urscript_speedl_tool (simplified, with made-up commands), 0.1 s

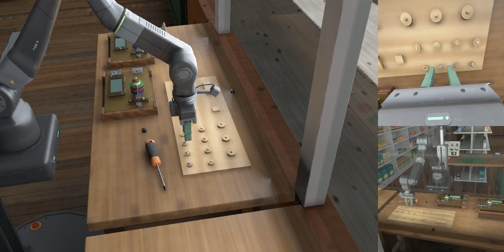R -40 767 960, 0 100 0, 15 0 -99, 31. Base. Camera 815, -3 61 79, 100 4 0

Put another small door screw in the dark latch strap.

speedl(in_tool([-0.031, -0.008, 0.073, 0.00, 0.00, 0.00]), a=5)
rq_move(201)
set_base([0.000, 0.000, 0.00])
